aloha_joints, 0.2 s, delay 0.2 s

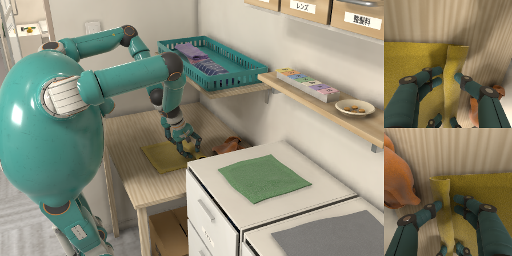R joints 108 23 -127 94 66 -38 -69, 498 -35 36, 39 3 -92, -92 1 -39, 21, tips 0 -20 146, 12 18 147, -12 18 147. L joints 104 35 -125 100 -122 40 108, 496 101 35, 39 -3 -92, 92 0 39, 22, tips 0 21 146, 12 -19 147, -12 -19 147. Torso joints 485. Base. Camera -68 -1414 868, 34 83 -43, 92 -39 -3
[1.809, 0.615, -2.178, 1.749, -2.122, 0.692, 1.878, 0.18, 0.000, 0.021, 0.146, 0.012, -0.019, 0.147, -0.012, -0.019, 0.147, 1.882, 0.407, -2.209, 1.633, 1.154, -0.670, -1.209, 0.17, 0.000, -0.020, 0.146, 0.012, 0.018, 0.147, -0.012, 0.018, 0.147, 0.485, 0.000, 0.000, 0.000]

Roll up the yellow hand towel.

[1.818, 0.624, -2.178, 1.767, -2.062, 0.683, 1.839, 0.21, 0.000, 0.023, 0.146, 0.012, -0.022, 0.147, -0.012, -0.022, 0.147, 1.887, 0.411, -2.204, 1.649, 1.204, -0.668, -1.241, 0.21, 0.000, -0.022, 0.146, 0.012, 0.021, 0.147, -0.012, 0.021, 0.147, 0.485, 0.000, 0.000, 0.000]
